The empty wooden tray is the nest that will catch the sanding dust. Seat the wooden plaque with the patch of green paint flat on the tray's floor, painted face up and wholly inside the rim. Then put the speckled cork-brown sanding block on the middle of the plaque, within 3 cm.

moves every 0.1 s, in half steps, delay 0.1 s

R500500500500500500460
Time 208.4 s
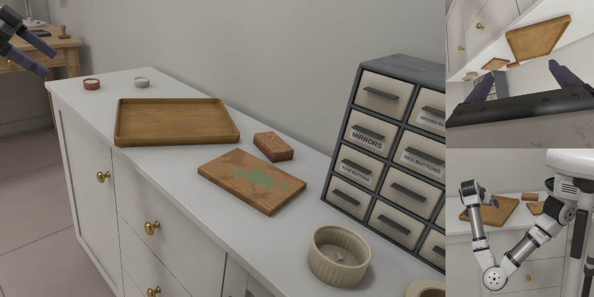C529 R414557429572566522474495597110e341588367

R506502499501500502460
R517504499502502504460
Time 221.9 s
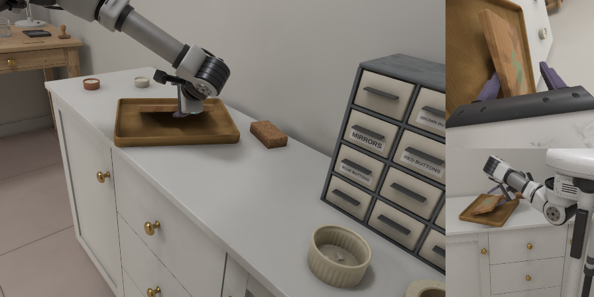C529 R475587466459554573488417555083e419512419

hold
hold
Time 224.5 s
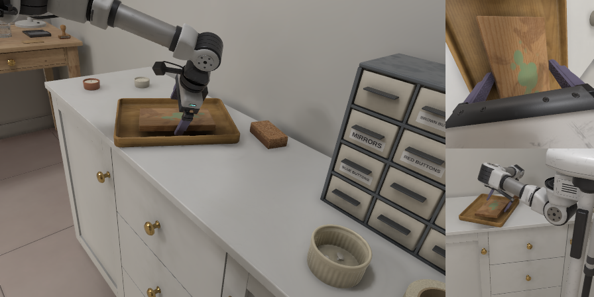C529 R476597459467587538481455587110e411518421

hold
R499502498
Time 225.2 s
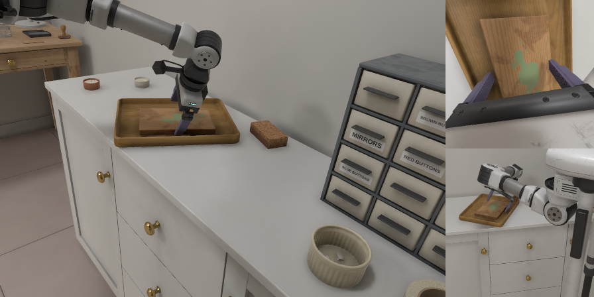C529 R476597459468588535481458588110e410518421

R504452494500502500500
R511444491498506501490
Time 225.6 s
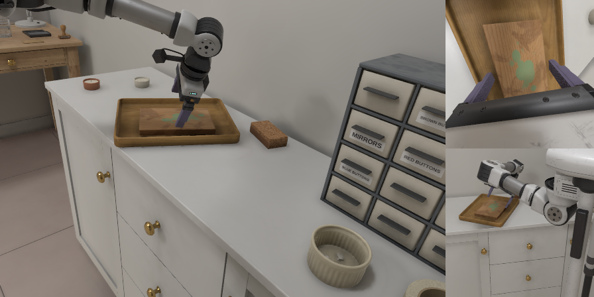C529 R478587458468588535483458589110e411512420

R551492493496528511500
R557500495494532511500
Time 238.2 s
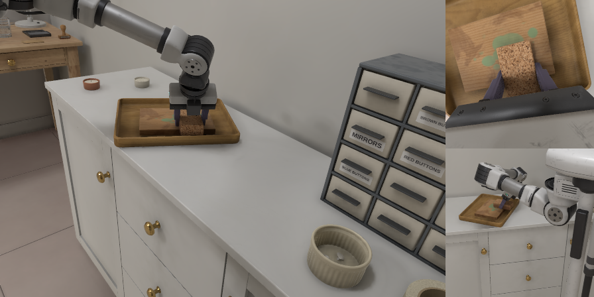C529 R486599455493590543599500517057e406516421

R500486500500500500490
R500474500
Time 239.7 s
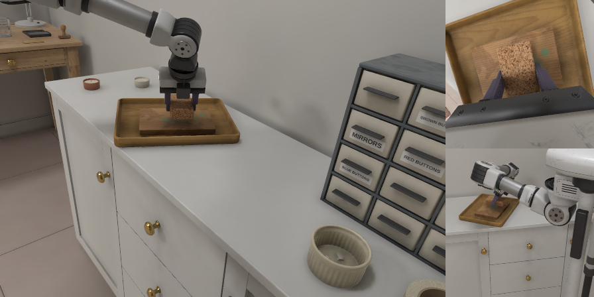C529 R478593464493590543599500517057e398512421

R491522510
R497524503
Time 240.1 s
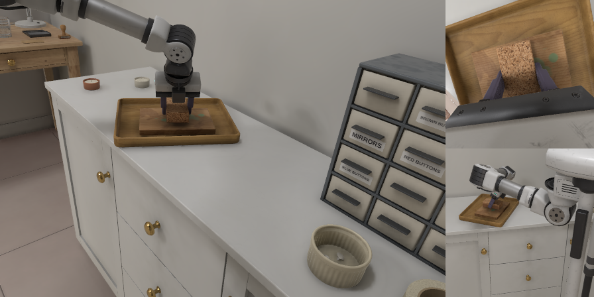C529 R476598467493590543599500517057e397515421

hold
hold
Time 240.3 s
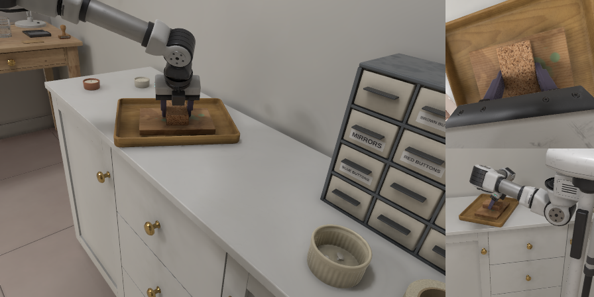C529 R476599467493590543599500517062e397516421

hold
hold
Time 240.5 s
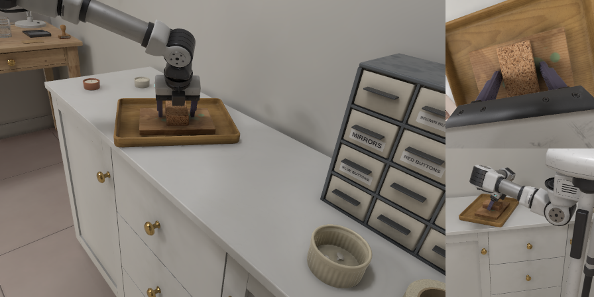C529 R476599467493590543599500517082e397516421

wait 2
R502490495
R503474488
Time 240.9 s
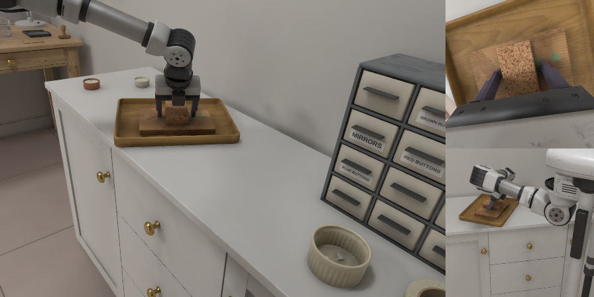C529 R476599467493590543599500517082e397515421

R504450474
R504432465
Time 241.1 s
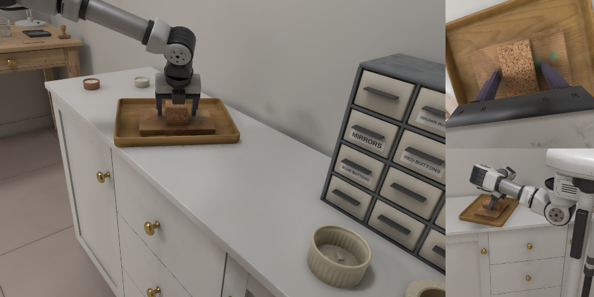C529 R476596465493590543599500517082e397512420

R506422460
R507424462
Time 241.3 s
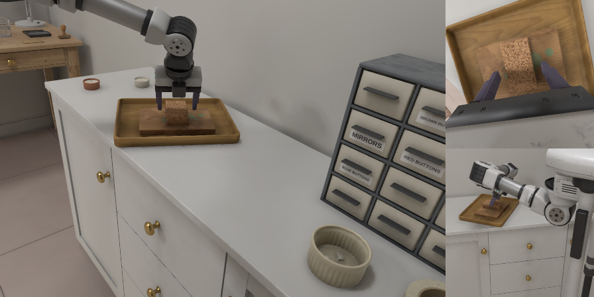C529 R476590462493590543599500517082e396510420

R507442471
R503462481
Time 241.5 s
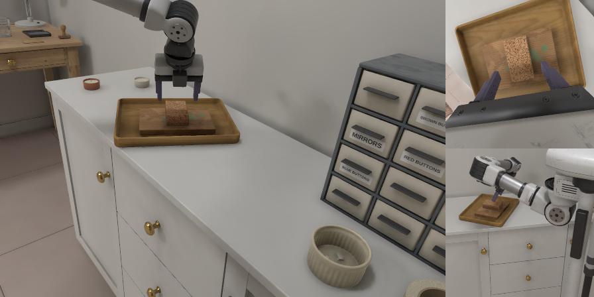C529 R477580457493590543599500517082e395503418

hold
R501496497
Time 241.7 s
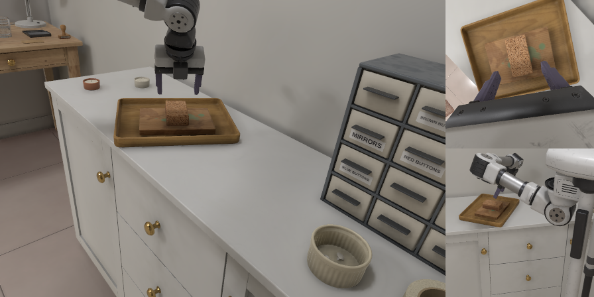C529 R478577456493590543599500517082e395502418

R500500500
hold
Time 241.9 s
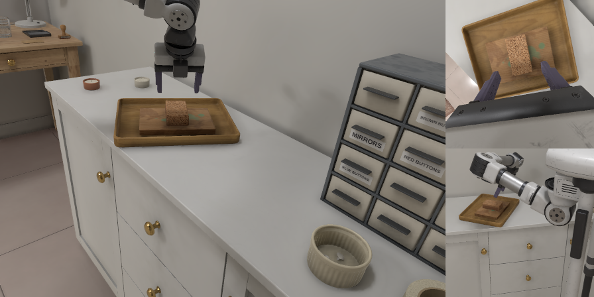C529 R478577456493590543599500517082e395502418

hold
hold
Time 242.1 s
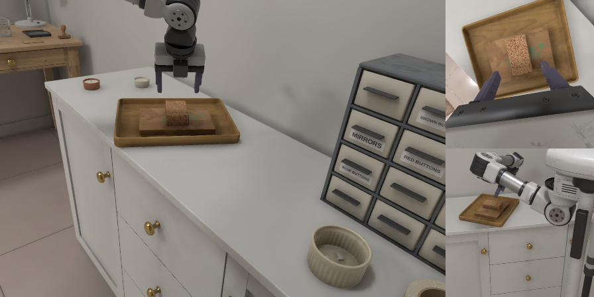C529 R478577456493590543599500517082e395502418

hold
hold
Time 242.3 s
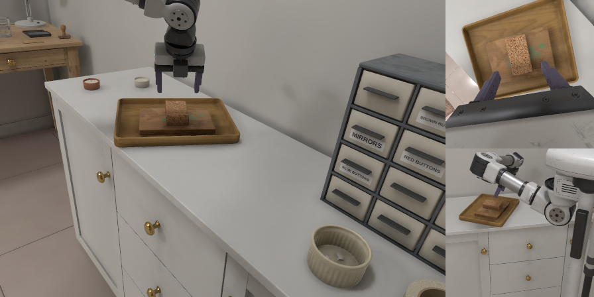C529 R478577456493590543599500517082e395502418

hold
hold
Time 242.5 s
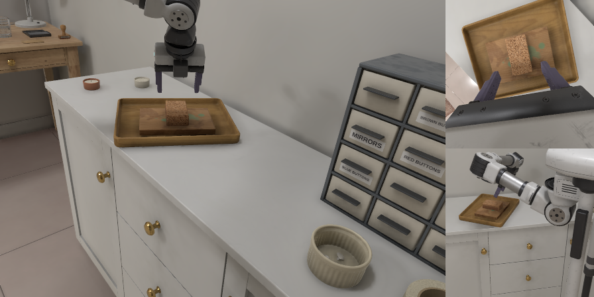C529 R478577456493590543599500517082e395502418

done
